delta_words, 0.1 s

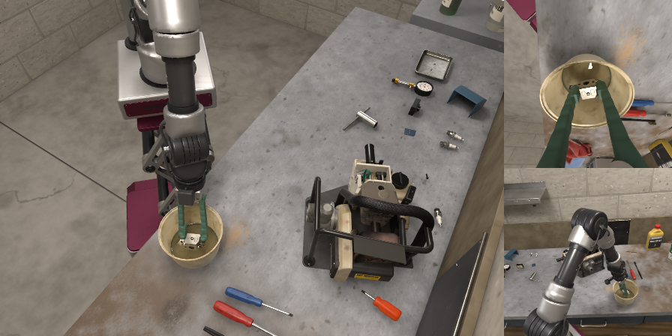R -144 835 431, -5 97 -26, 99 2 -12, 34. Camera 895, 0 80 60, 100 0 0

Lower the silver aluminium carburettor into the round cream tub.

R down 11 tipaway 0 close 34
